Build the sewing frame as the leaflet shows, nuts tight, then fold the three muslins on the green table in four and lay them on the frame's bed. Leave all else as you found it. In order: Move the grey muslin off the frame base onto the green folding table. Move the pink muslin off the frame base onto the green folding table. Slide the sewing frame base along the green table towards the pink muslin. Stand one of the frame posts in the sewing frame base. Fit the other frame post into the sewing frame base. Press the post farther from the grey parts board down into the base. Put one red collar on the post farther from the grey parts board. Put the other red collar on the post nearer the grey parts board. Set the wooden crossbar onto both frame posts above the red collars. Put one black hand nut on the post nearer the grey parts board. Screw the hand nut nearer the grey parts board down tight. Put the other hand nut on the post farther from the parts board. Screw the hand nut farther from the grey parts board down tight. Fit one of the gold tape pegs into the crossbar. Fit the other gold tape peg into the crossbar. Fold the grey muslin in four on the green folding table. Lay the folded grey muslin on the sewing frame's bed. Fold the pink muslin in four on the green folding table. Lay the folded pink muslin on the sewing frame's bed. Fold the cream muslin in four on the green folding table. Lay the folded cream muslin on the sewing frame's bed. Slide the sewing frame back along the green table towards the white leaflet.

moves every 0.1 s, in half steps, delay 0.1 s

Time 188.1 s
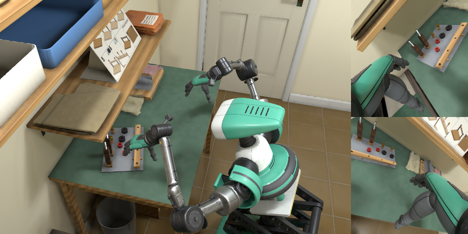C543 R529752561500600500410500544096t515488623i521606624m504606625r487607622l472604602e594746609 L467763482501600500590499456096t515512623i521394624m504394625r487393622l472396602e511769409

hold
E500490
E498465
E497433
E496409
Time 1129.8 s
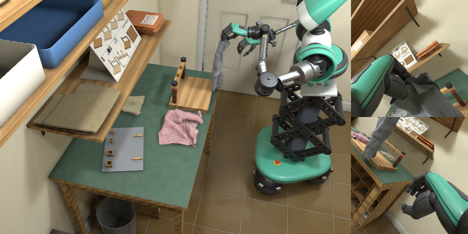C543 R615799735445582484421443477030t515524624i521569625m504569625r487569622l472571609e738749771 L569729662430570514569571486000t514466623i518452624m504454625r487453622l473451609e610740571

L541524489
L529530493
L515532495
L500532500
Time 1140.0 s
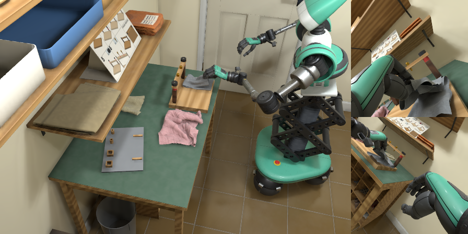C543 R615799735445582484422443477030t515524624i521569625m504569625r487569622l472571609e738749771 L548796668417553516552585490000t515466623i517453624m504454625r487453622l473451609e619772575

hold
hold
L504504499
L508508501
L514514500
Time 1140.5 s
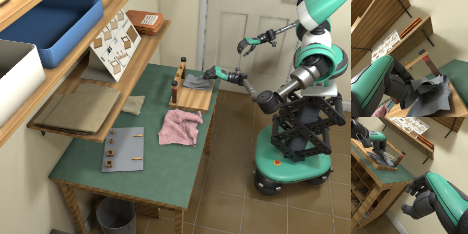C543 R615799735445582484421443477030t515524624i521569625m504569625r487569622l472571609e738749771 L548797667417553516552585490000t515466623i517453624m504454625r487453622l473451609e619772575

L516516497
L516518497
L516516497
L518516499
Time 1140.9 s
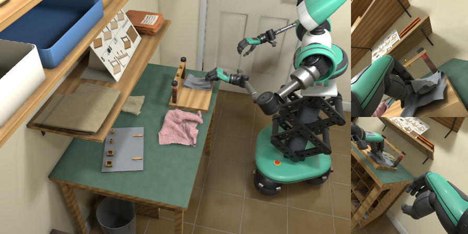C543 R615799735445582484421443477030t515524624i521569625m504569625r487569622l472571609e738749771 L551800667417553516552585490000t515466623i517453624m504454625r487453622l473451609e620774574

L518516499
L518516499
L518516497
L516514497
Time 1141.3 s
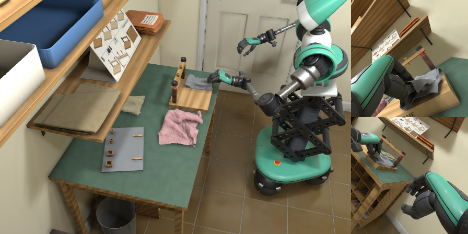C543 R615799735445582484421443477030t515524624i521569625m504569625r487569622l472571609e738749771 L555804667417553516552585490000t515466623i517453624m504454625r487453622l473451609e622776574

L512510498
L506504499
hold
hold
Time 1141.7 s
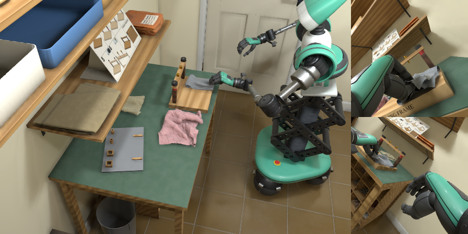C543 R615799735445582484421443477030t515524624i521569625m504569625r487569622l472571609e738749771 L557806666417553516552585490000t515466623i517453624m504454625r487453622l473451609e623777574

L496500501
L492502503
L489502506
L489502506
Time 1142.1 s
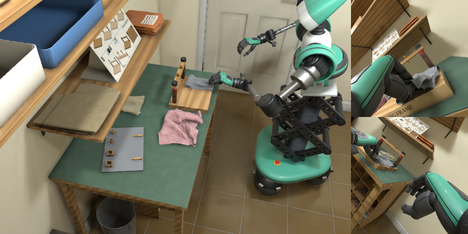C543 R615799735445582484421443477030t515524624i521569625m504569625r487569622l472571609e738749771 L556806667417553516552585490000t515466623i517453624m504454625r487453622l473451609e623777574

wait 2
L500498500
hold
Lm500504497
L500498500t502491497i503504498m500498499r500495500l498495501
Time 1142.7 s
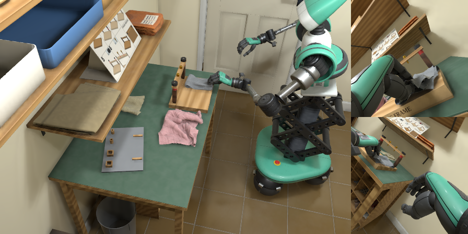C543 R615799735445582484421443477030t515524624i521569625m504569625r487569622l472571609e738749771 L555806667417553516552585490000t515466623i517453624m504454625r487453622l473451609e622777575

L498496500t501501500i503492501m500486500r500487500l498486502
L496494501t500509501i503481501m500480501r500480500l499479501e494492501
L496494501t500511502i501481501m500484501l501484500
L496492501i501485501m500488501r500489500
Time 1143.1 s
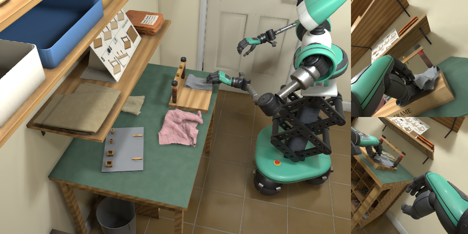C543 R615799735445582484421443477030t515524624i521569625m504569625r487569622l472571609e738749771 L555806668417553516552585490014t515469623i521441625m504439625r487438622l471435610e622776576

L498492500t500504501i500494500m500494500l501496499
L496492501t500501500
L496494501
L496494501
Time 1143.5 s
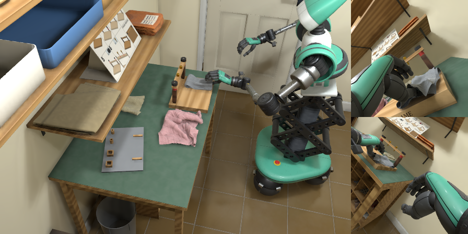C543 R615799735445582484421443477030t515524624i521569625m504569625r487569622l472571609e738749771 L554804668417553516552585490029t515476624i521431625m504431625r487430622l472429609e621776576

L500494500
L508494497
L517498495
L525500492
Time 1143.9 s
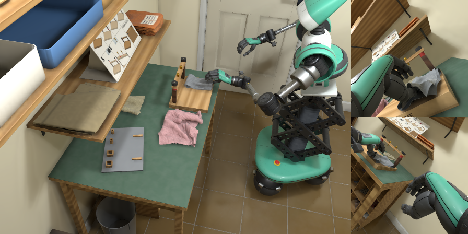C543 R615799735445582484421443477030t515524624i521569625m504569625r487569622l472571609e738749771 L554803667417553516552585490029t515475624i521431625m504431625r487430622l472428609e621775575

L529500493
L531500491
L535500490
L541500489e508498486
